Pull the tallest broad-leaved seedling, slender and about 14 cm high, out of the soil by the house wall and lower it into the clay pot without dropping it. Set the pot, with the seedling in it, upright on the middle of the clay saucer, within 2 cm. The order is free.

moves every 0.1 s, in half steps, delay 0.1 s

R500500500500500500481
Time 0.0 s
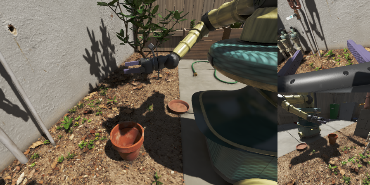C530 R480552404400507496497504600110e596507441

R493502501499498496500
R483508502493492490471
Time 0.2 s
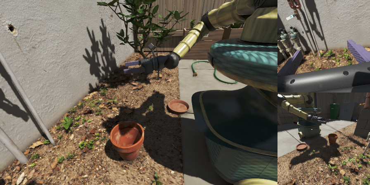C530 R480552404400508496496504600099e596507441

R472512505489486483500
R465516506488484476500
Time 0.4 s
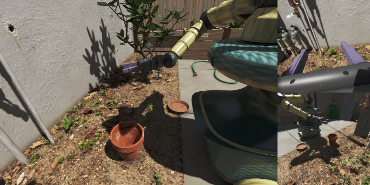C530 R478554404401512492493508599081e594505442

R460518508488484473500
R459520509488486470500
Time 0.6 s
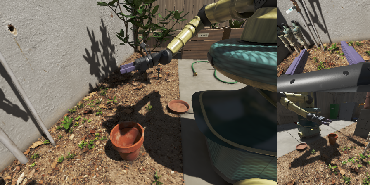C530 R474555405403521485488514598081e590501443

R459520509489488469500
R459522509491490467500
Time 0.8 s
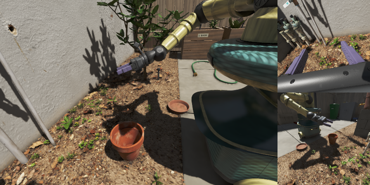C530 R469558406407531479484520597081e586497443

R459522512492494466500
R457522513494496465500
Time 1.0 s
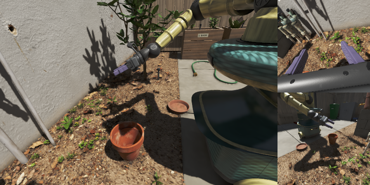C530 R465560407412541474484525595081e580494443

R456520512495498466500
R457520513498500466500
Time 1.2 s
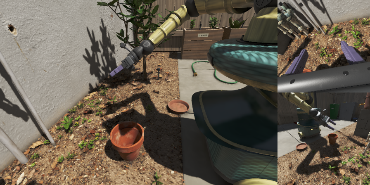C530 R460563409419551472486530594081e572489441

R456522515501504466500
R454522516504508466500
